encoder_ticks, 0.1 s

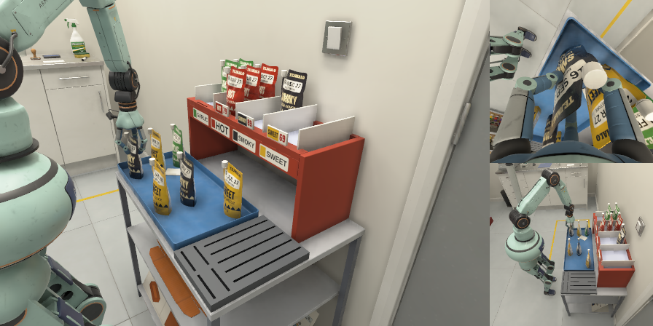R joints -41 47 110 -11 19 48, 331 305 112, 0 0 -100, 100 6 0, 28, tips 0 -23 148, 17 10 148, -20 11 148. Torso joints 306. Base. Camera 57 -773 571, 52 73 -44, 82 -58 2
1585,2583,3304,1921,2260,2592,28,0,-23,148,17,10,148,-20,11,148,306,0,0,2048

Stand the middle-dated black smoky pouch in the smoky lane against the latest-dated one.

1585,2583,3304,1922,2260,2591,9,0,-11,144,4,3,142,-8,5,142,306,0,0,2048
